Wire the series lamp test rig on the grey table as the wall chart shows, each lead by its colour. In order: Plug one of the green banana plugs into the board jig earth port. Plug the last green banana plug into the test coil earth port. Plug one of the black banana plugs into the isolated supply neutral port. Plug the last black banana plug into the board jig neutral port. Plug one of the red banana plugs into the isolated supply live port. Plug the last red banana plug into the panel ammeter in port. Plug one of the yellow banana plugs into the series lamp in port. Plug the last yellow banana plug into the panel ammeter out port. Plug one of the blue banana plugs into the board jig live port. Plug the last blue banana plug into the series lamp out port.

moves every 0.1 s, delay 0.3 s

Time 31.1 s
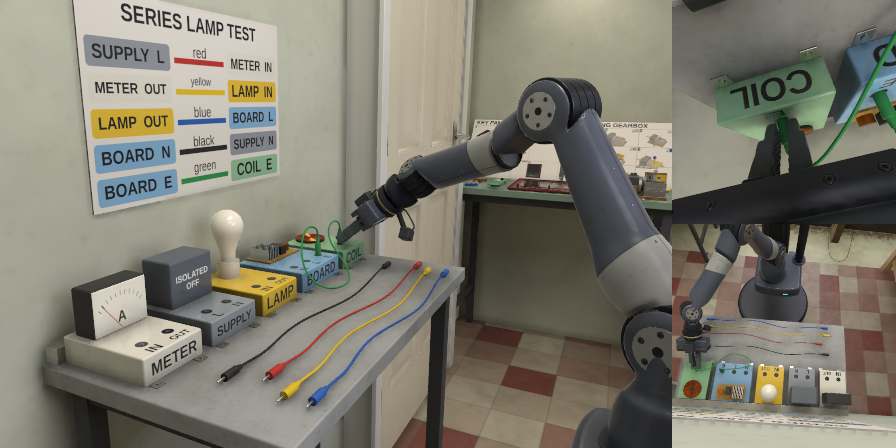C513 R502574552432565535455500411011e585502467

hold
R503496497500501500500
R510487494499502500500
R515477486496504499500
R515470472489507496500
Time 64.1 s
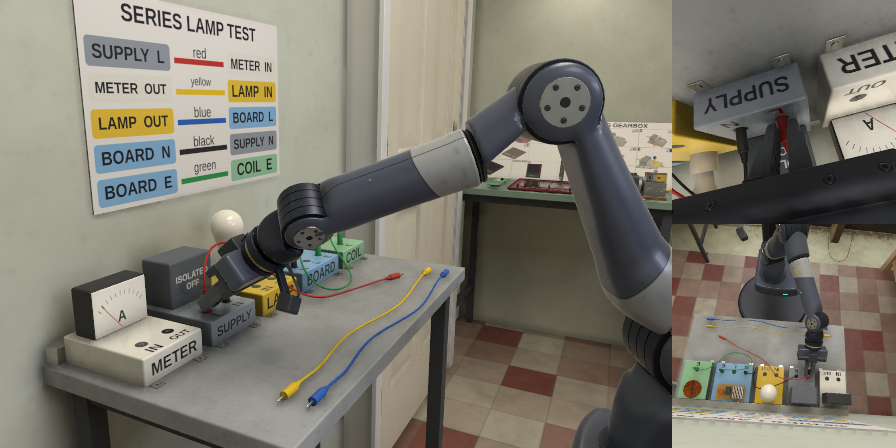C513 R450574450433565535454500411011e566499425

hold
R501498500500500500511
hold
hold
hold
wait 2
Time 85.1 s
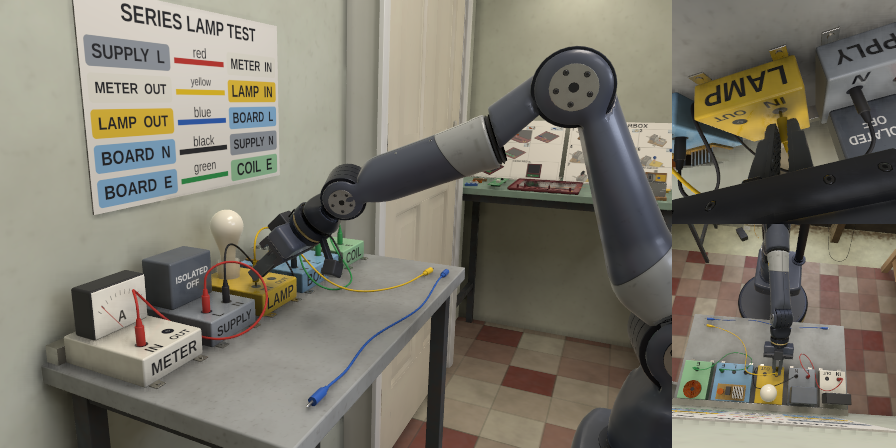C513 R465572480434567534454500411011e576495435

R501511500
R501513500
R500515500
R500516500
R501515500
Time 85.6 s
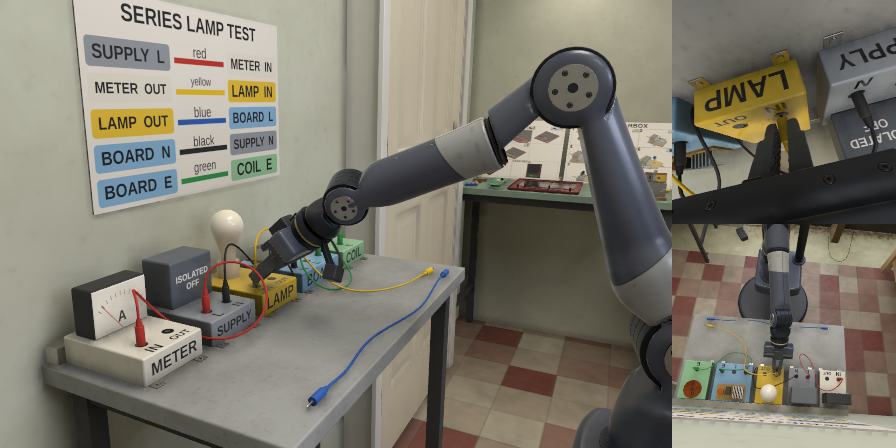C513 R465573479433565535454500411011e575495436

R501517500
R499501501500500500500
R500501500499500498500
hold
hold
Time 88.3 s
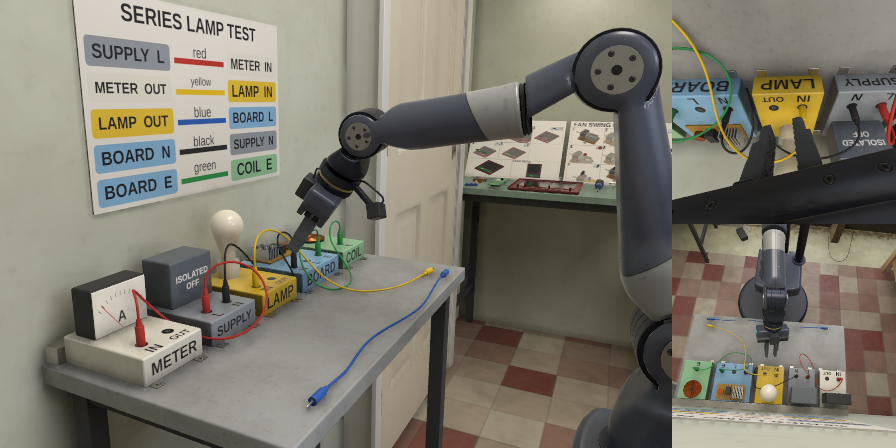C513 R486556480456586526480519404022e589489433

R533505524504487478500
R532509526504487478500
R532511527504486477500
R531511526505486478500
R531510527505486478500
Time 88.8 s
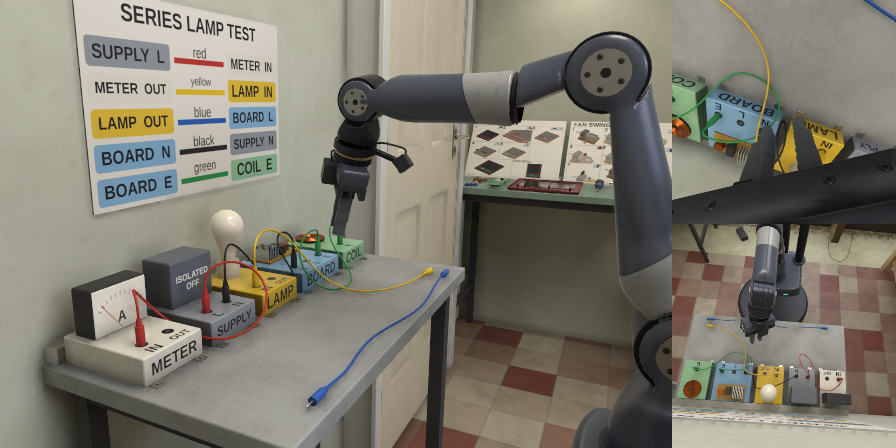C513 R504554490488596525516527405022e585491438

R531509526504487478500
R531510526504487478500
R532512526505487478500
R532513524504487480500
R530514522504487481500
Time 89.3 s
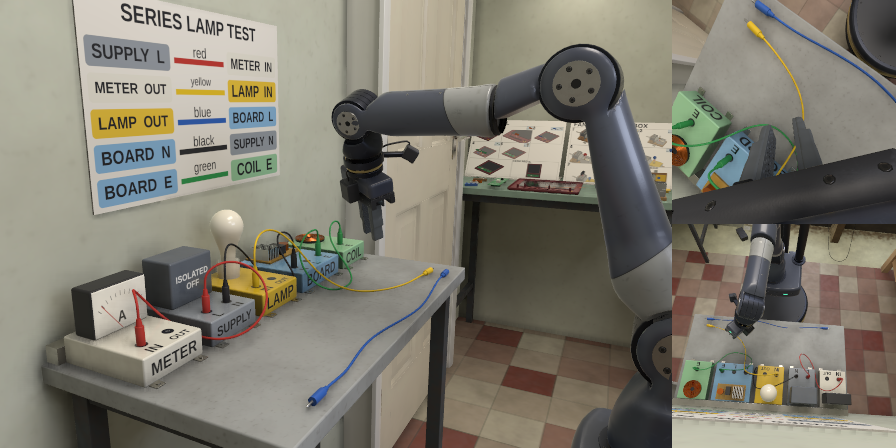C513 R523561506524591534553518417022e580494443

R526514517504489483500
R522513513503492486500
R517510509502494491500
R510506506501496494500
R504502502
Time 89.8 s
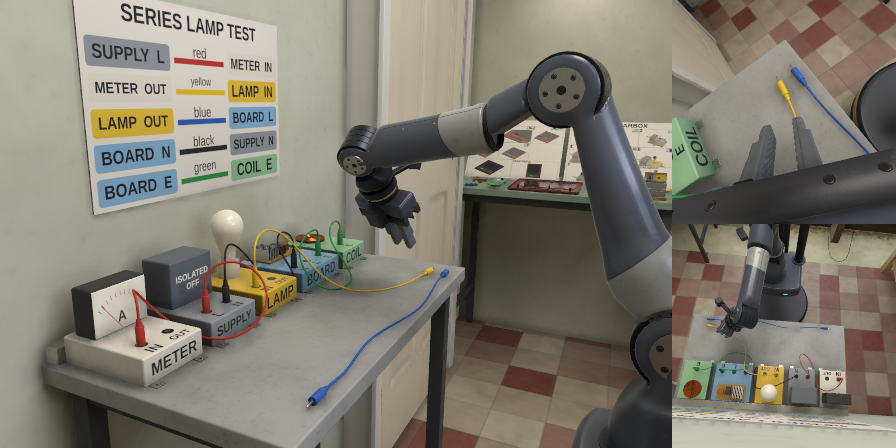C513 R538569516544577547572501431022e579496446

hold
hold
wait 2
R501500499
hold
hold
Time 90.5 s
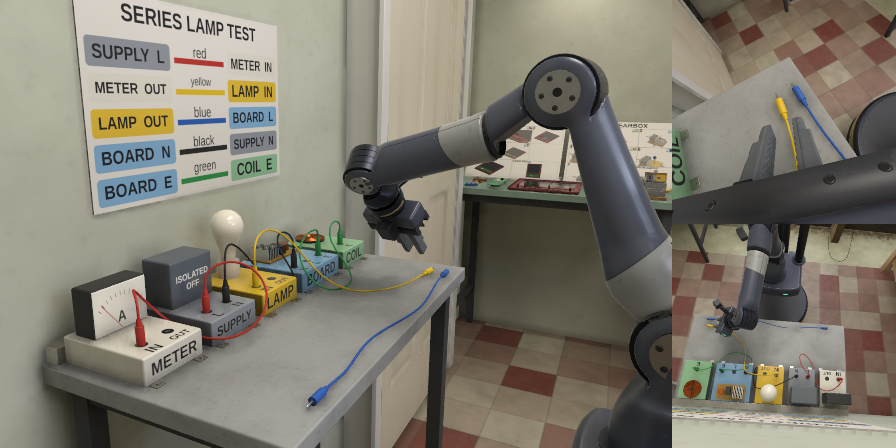C513 R540571518546574549575498434022e579496446

hold
R505505506501498501500
R511512514501496501500
R516516520500494501500
R517519522500493502500
R514521518500494502500
R509521511
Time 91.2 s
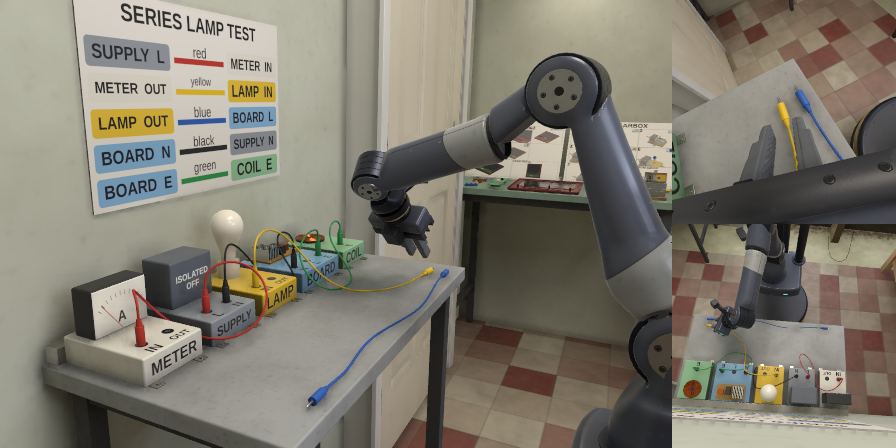C513 R544575523543574552578499438022e581495447

R504517505500499500500
R501512501501499500500
R501506499
hold
hold
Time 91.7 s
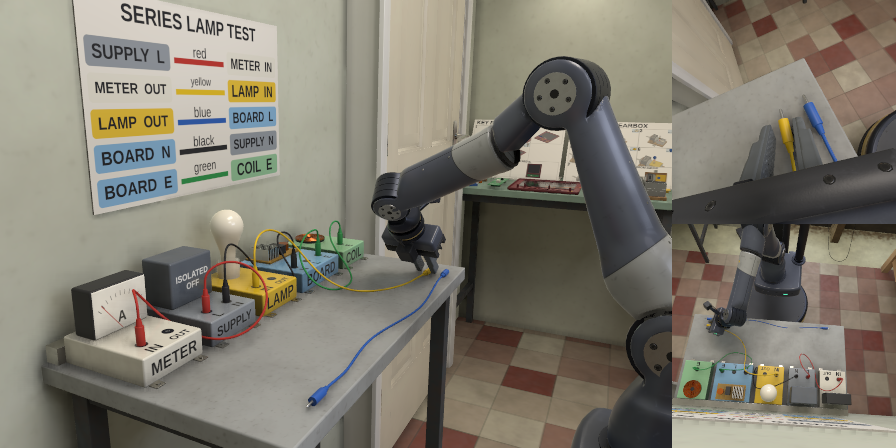C513 R548585529539574555582500442022e581496451

R501501500499500500478
hold
hold
R502501499
hold
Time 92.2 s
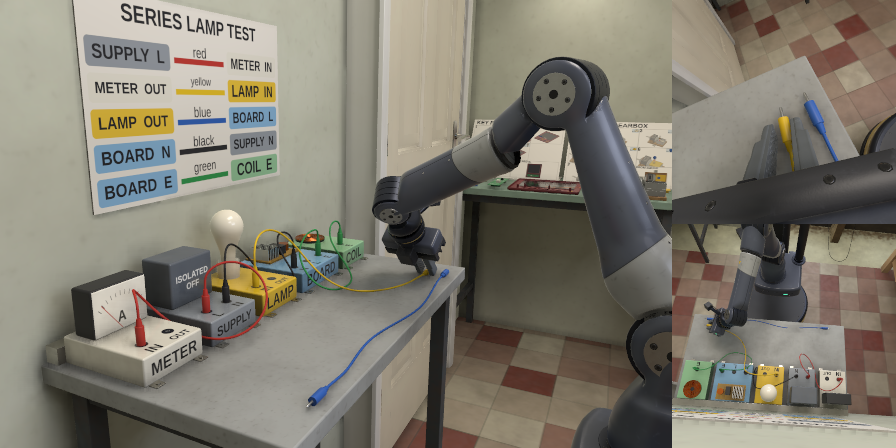C513 R548585529538574556582501443011e581496451

hold
R501495499499501500500
R500483498
R495469492499502503500
R488459480497504507500
R480457469495506510500
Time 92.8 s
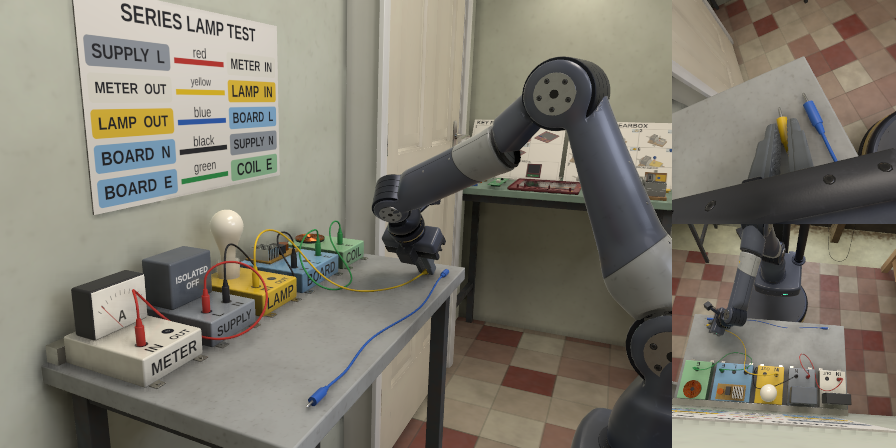C513 R548582529538575555582500442011e582496450

R474461461494507512500
R470468455494508513500
R466477450494508513500
R464484447494508513500
R463488446494507514500
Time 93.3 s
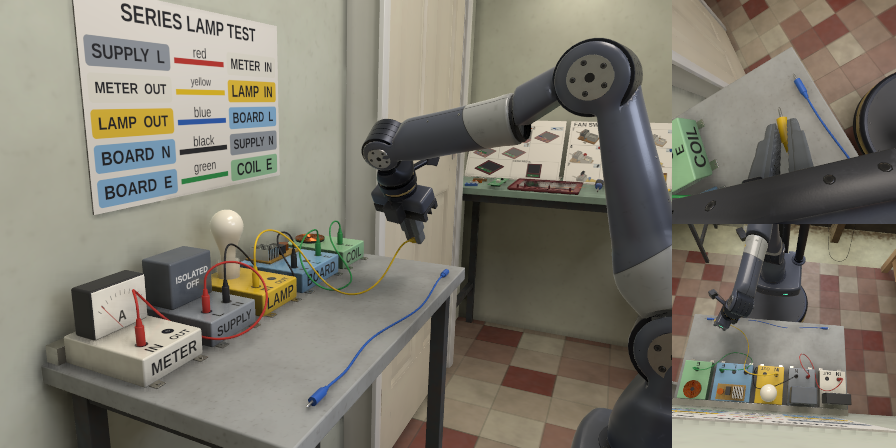C513 R534561508527586543573511432011e588491440

R463490446493507514500
R463490446493508513500
R462490447494508513500
R462491447494508514500
R462490446493508514500
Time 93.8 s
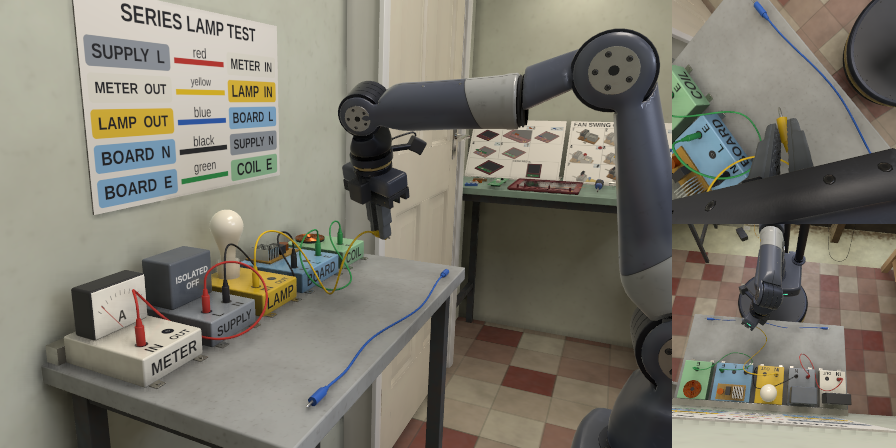C513 R514554479510595531559520422011e587490433

R462490446493508514500
R462490446493508514500
R462490447493508514500
R461489446493508515500
R462489447494507514500
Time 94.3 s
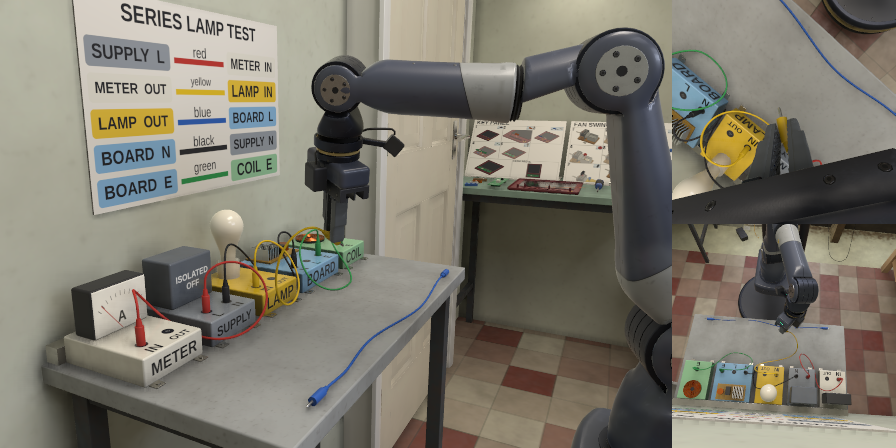C513 R495549453491597521543523413011e584490427

R462489447494507514500
R462489448494508514500
R463489448494508514500
R463488449494507514500
R461492454493508515500
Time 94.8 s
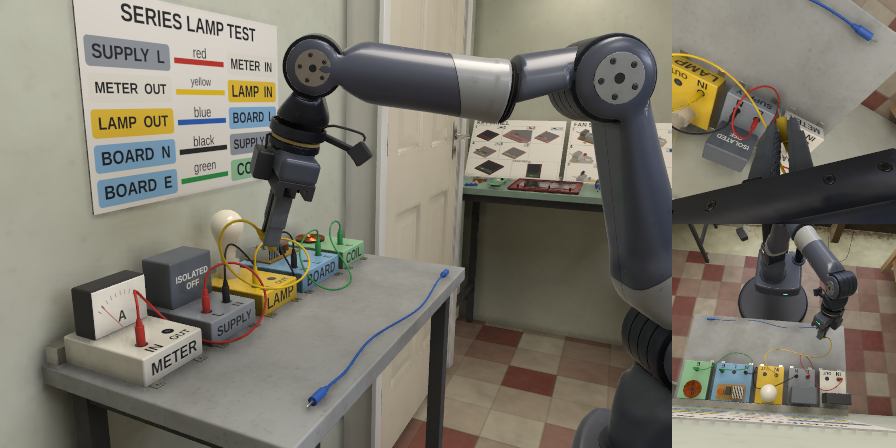C513 R471542421466593513522521405011e577493420

R458501463492509517500
R462514486492509518500
R472528518492509517500
R481536541493508516500
R485540548494507514500
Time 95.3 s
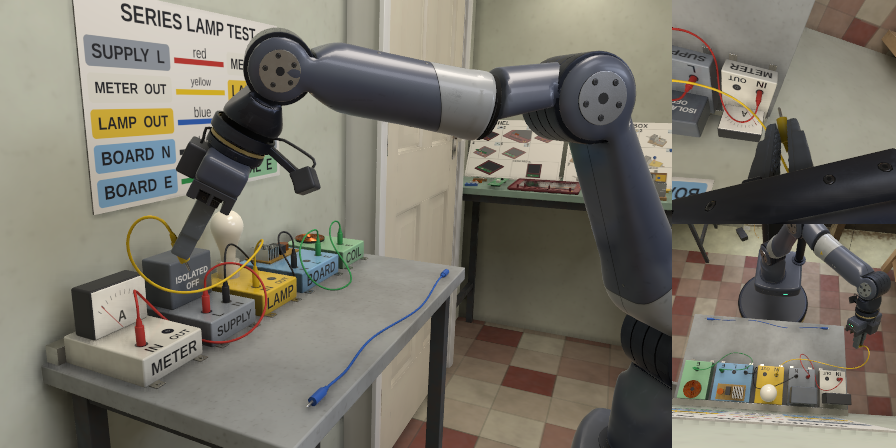C513 R452542403444583509503513401011e568498414

R488537544495506511500
R490534540496505508500
R492526533498503506500
R495518524499502503500
R498511515
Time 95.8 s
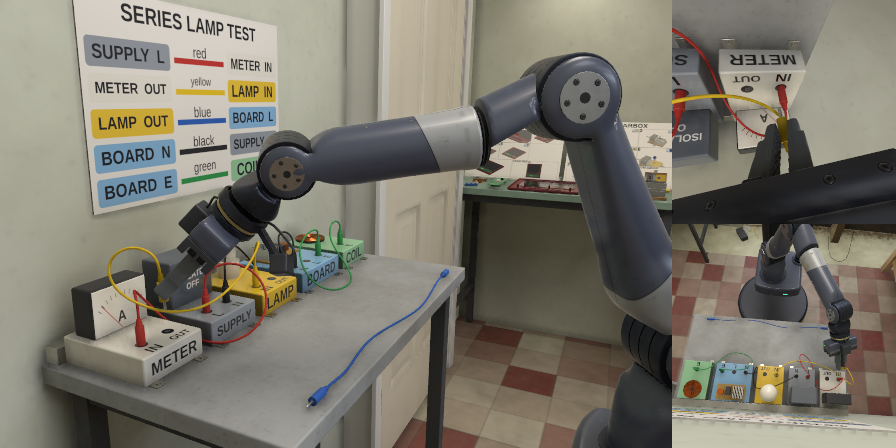C513 R443563427427568508489501401011e567498422

R500504506
hold
R501499500
hold
hold
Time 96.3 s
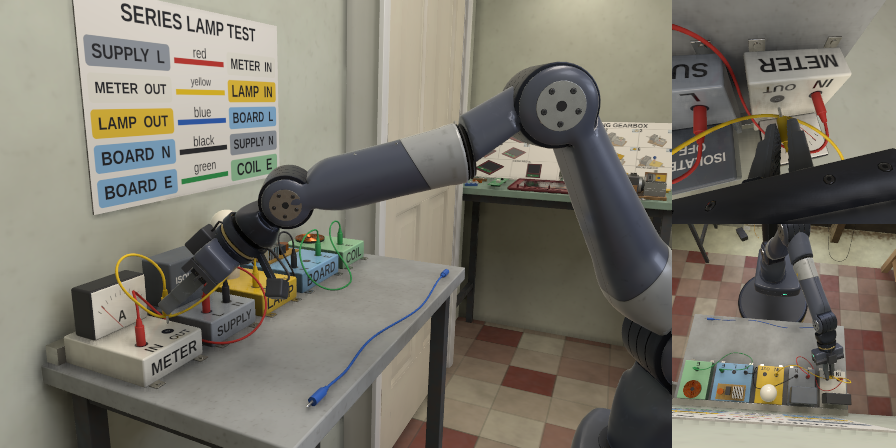C513 R441567432426567509488500401011e565500424

hold
R501498501
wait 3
R501498501500504500500
R501497501500510500500
R501495500501515500500
R500494499501519500500
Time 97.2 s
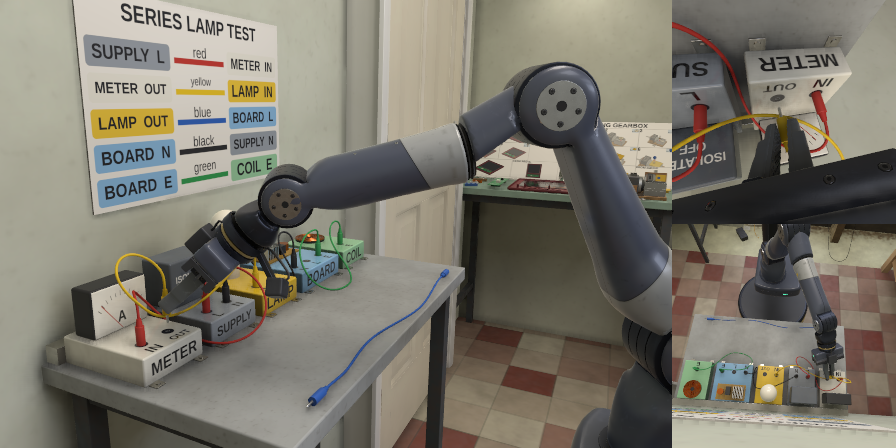C513 R441567432426567510487500401011e565500424

R500495500500523500500
R500497501500525501500
R500499501500524501500
R501501500500523501500
R501502500500520500500
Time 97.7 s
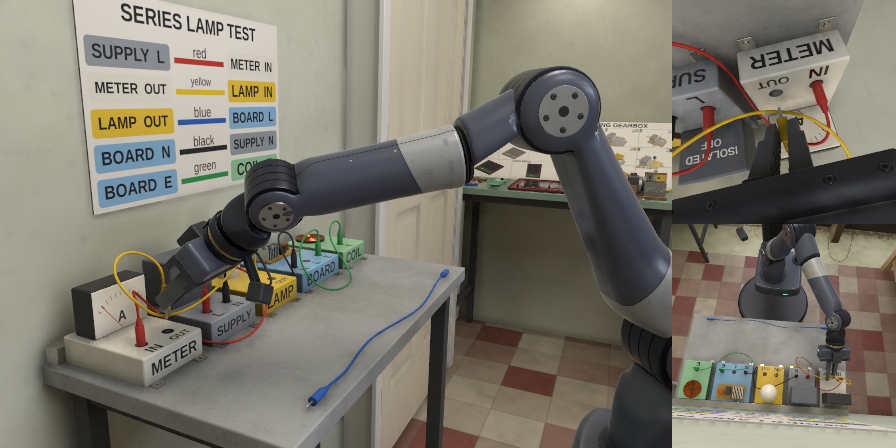C513 R441565432434567534455500411011e560503418

R501503500501517500500
R501503501500513500500
R501502500500509500500
hold
hold
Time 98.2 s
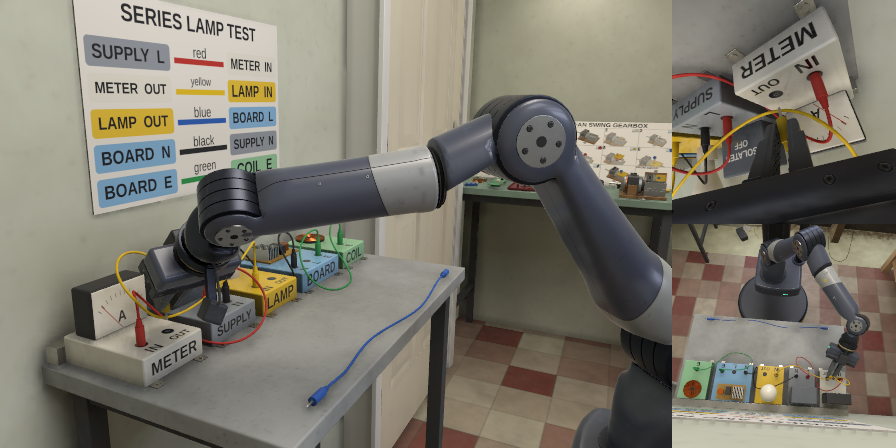C513 R441567432451567556425500434011e551511412

R501498501500500501500
hold
R501499500
R502498500500499500500
R502489501500497500500
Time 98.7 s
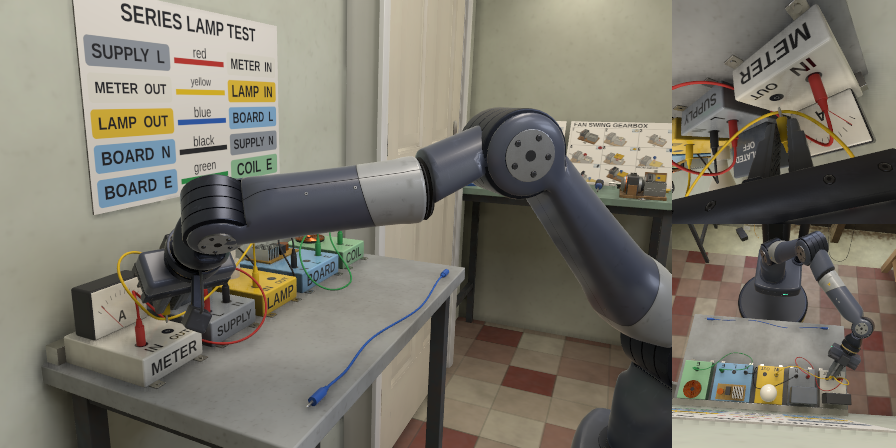C513 R441567432454566559421500439011e550513412

R503479503500493500500
R508474509499485500500
R514474515499479500500
R518476517499476500500
R518479517499474500500
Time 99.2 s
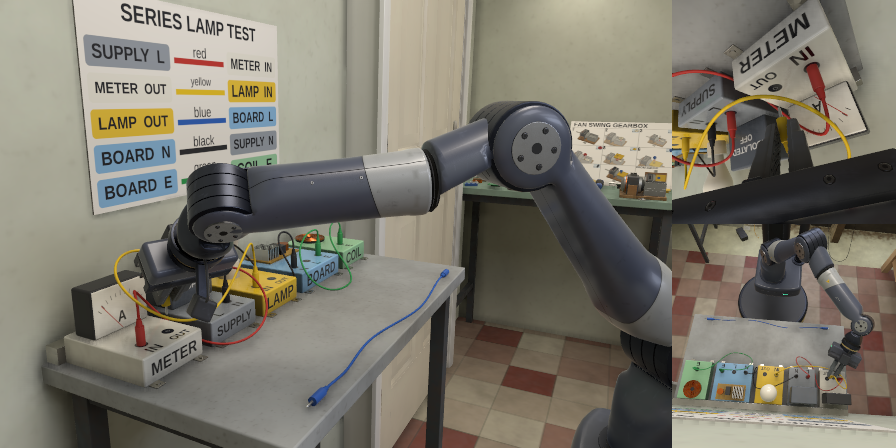C513 R442561433449566555427500432011e556507414

R519479518499474500500
R519480518500474500500
R518482516500474500500
R514486512500475500500
R502502499500478500500
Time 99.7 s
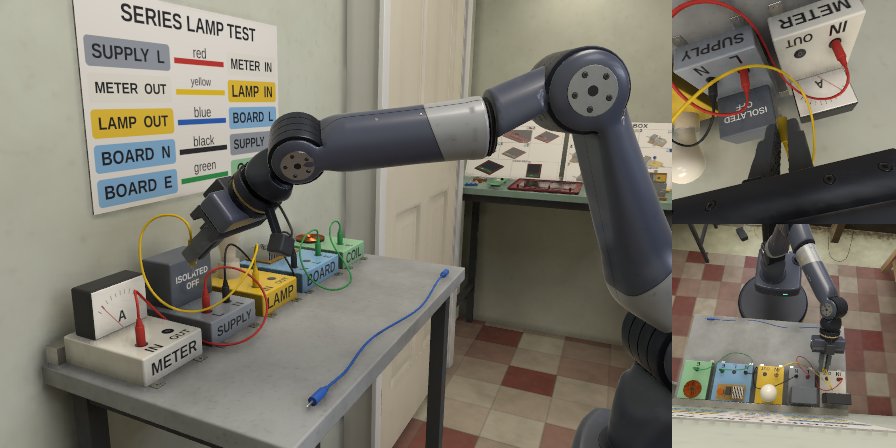C513 R451549442430567525465499406011e577493425

R490519485500482500500
R482529477500486500500
R480531476500490500500
R481530479500493500500
R483528483500495500500
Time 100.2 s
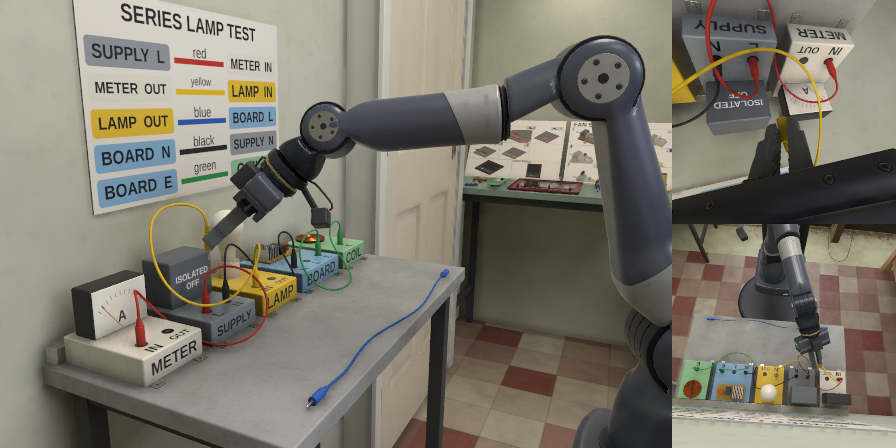C513 R452551442426567497504500400011e576494429

R486523489
R491515494
R496508497
hold
hold
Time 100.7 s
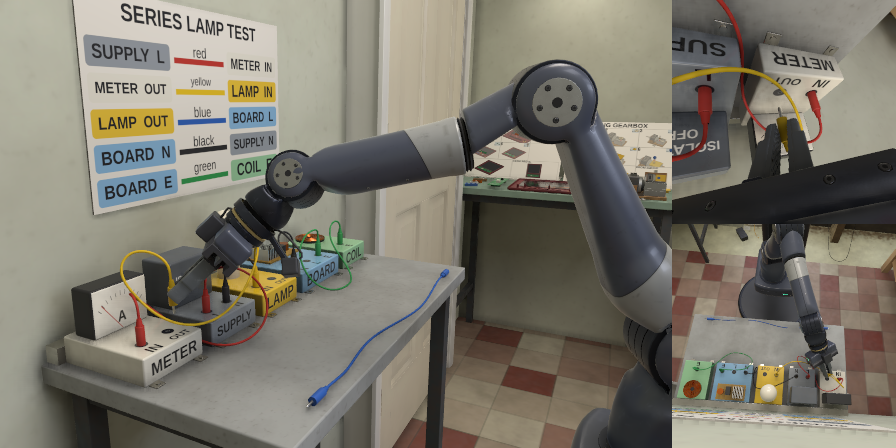C513 R442566433427567490514500401011e565500429

hold
R501500501
R500502501
R500504501
R501504501
R501504500
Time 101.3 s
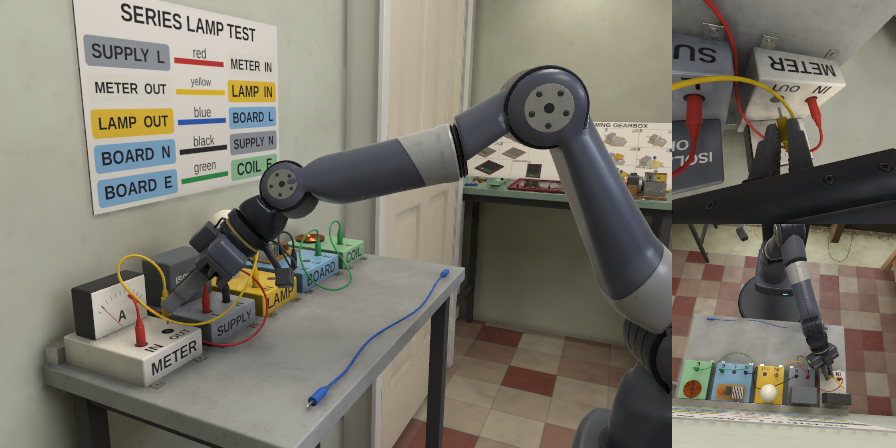C513 R441568432427567490514500401011e564501429

R501504500
R501505500
R501505501
R501505501
R501507501500500500500
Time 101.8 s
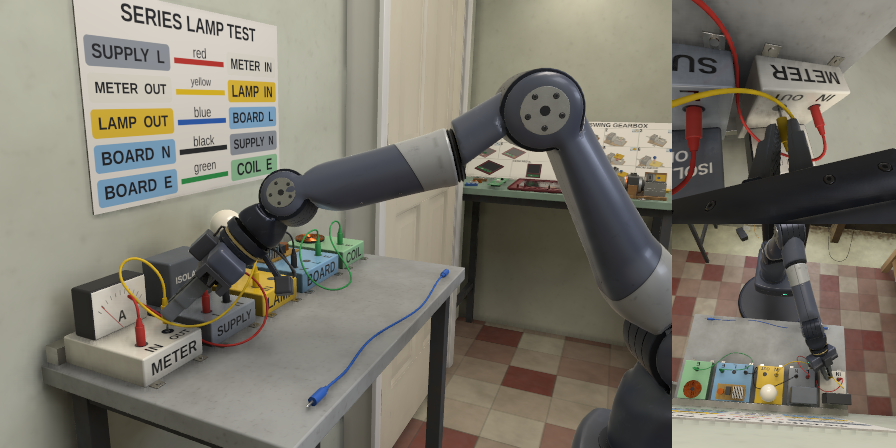C513 R441571432427567489514500401011e563501429

R501509501
R501509501
R501510501
R501512501
R501514501
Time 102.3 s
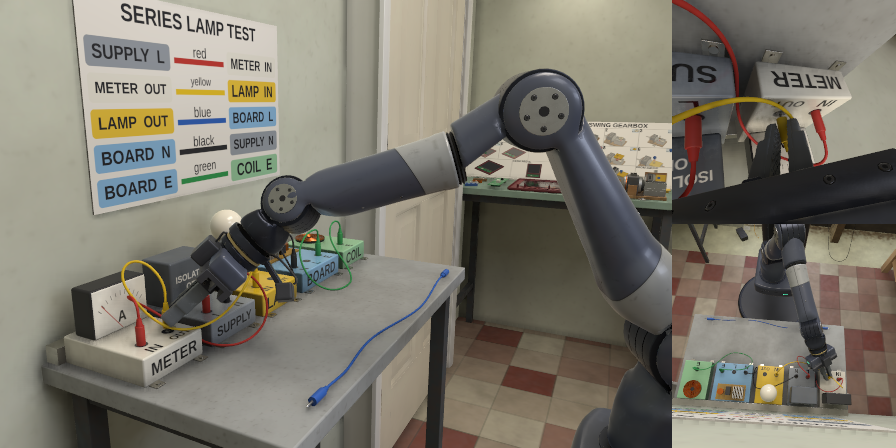C513 R441572432425566489514499401011e563502429

R500516501
R500518501
R500517501
R501518501
R501521501
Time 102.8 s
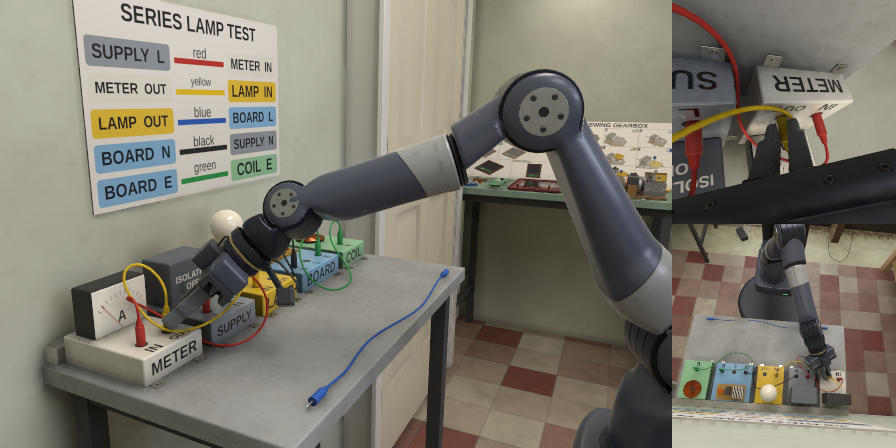C513 R441574432425565489514500401011e562502429

R500501501500500498500
hold
hold
hold
hold
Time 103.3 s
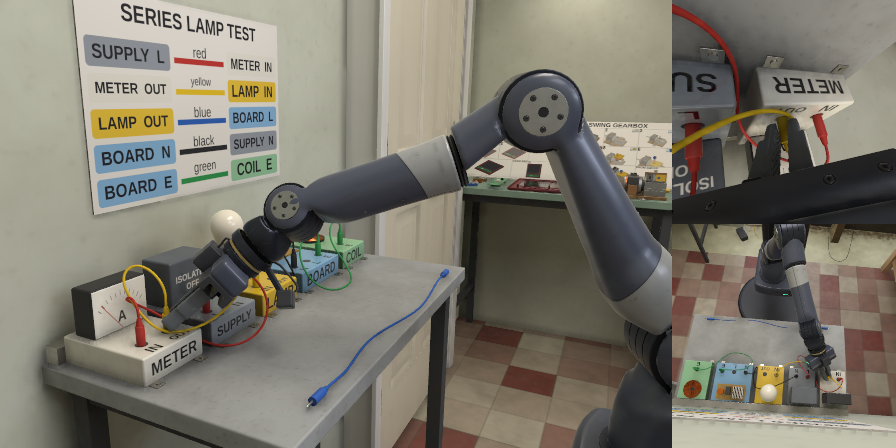C513 R441574432425565489514499401011e562502429

hold
R501500501501500498500
R501498501
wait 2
R501498501500500500511
hold
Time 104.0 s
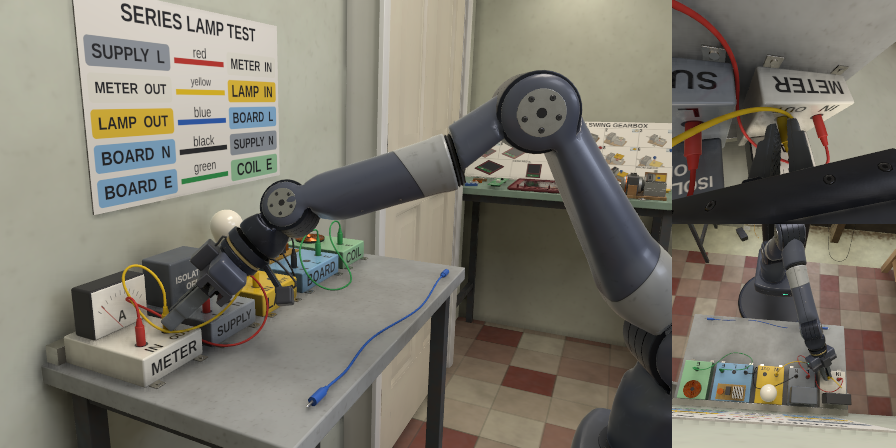C513 R441574432426566489514500401011e562502429

hold
hold
R506495501500500499500
R513487502501500498500
R524478506503498496500
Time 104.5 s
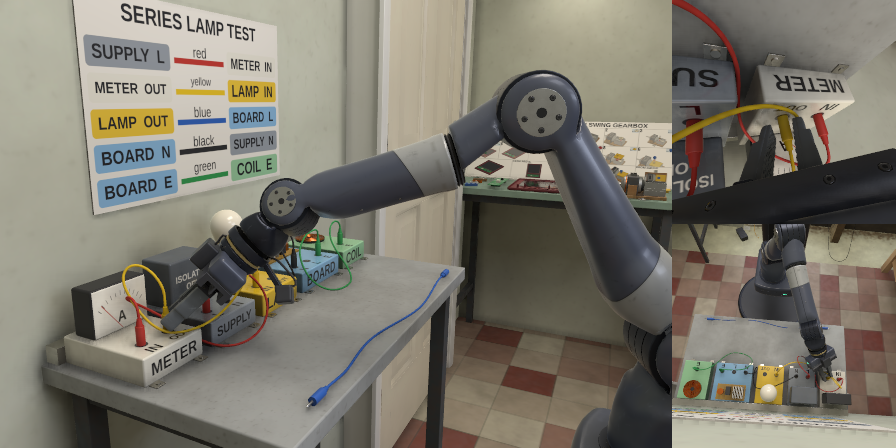C513 R441573432426567489514500401022e562502429

R535472512505495492500
R544471519508493488500
R549473524511491485500
R552476528513490482500
R553478531513489481500
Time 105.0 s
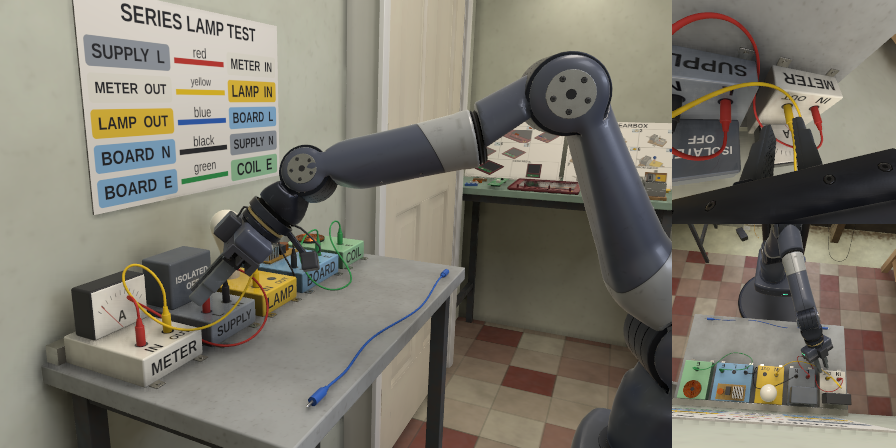C513 R458561439437578491522507403022e574495429

R552484534513489481500
R553492538514489481500
R552501541514490480500
R549507543513490481500
R548510545513489481500
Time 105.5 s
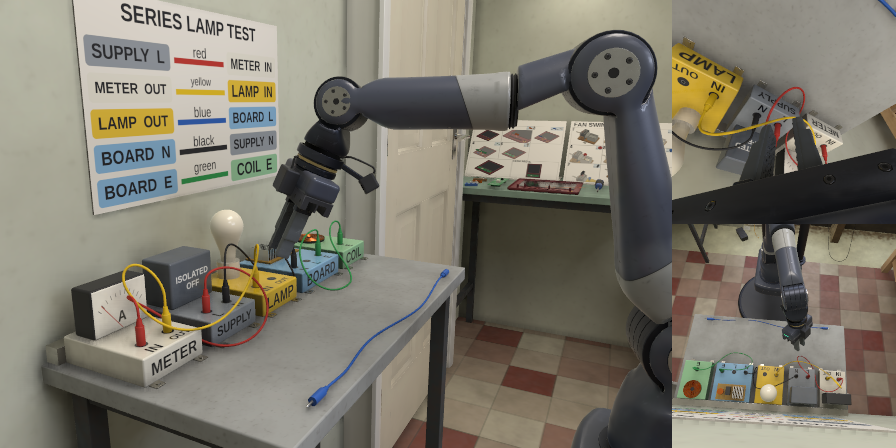C513 R484553455465594502543518412022e586490431

R548510545513489481500
R548509546514489480500
R548509546514490481500
R548510546514490481500
R547509545513489481500
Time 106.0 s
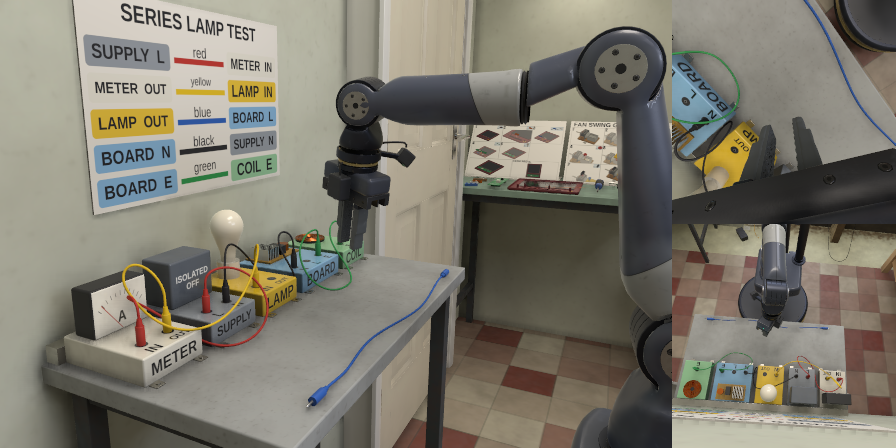C513 R510557478497598522566518427022e589489433

R548510545513489481500
R547513542513490482500
R542514536512491484500
R537515531510492487500
R530513525508494489500
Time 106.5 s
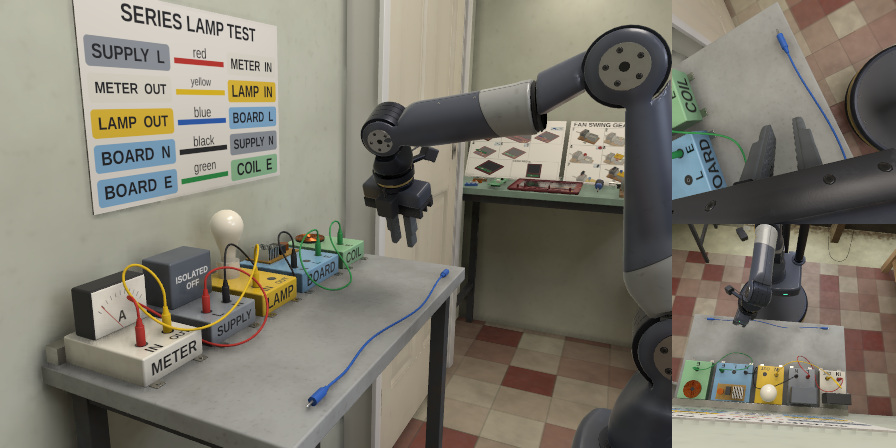C513 R536563502523586546583508444022e593488435

R522510518506495492500
R513507510503497495500
R506503504
hold
hold
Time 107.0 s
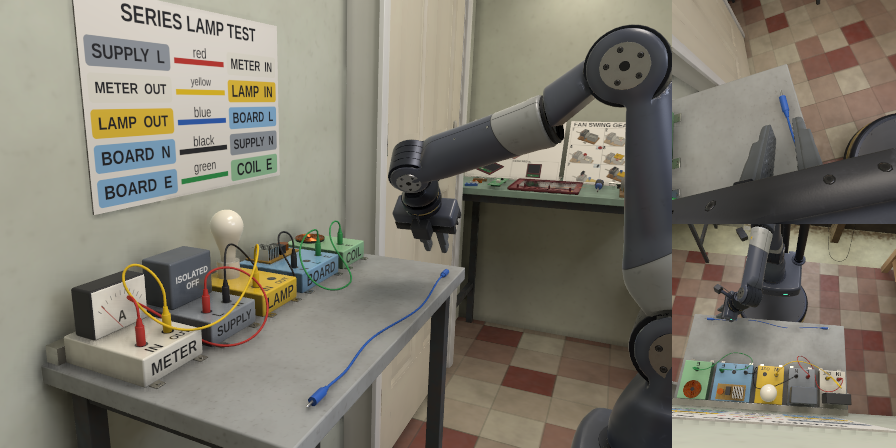C513 R551569514532574559589499454022e594488436

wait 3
R500500500
hold
hold
R503505505
R506510511
R508514517500500501500
R509516520
